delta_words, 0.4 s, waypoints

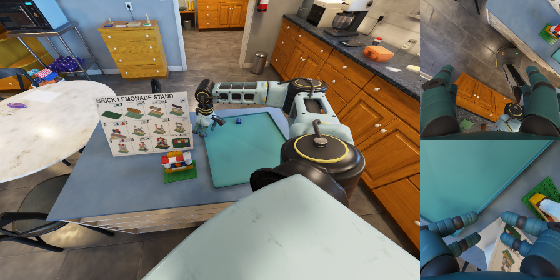R -16 516 442, -1 100 -1, -57 -1 -82, 29, tips 19 -23 109, 19 23 109, -19 23 109, -19 -22 109. L -465 80 -82, 0 100 0, 75 0 66, 112, tips 19 66 131, 19 -66 131, -19 -66 131, -19 66 131. Base. Head -41 52. Camera 645, 0 79 61, 100 0 0

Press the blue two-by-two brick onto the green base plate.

R right 100 down 37 away 89 cw 30 open 1t500500500i500500500m500500500r500500500 L right 0 tipaway 0 B500500500 E501500
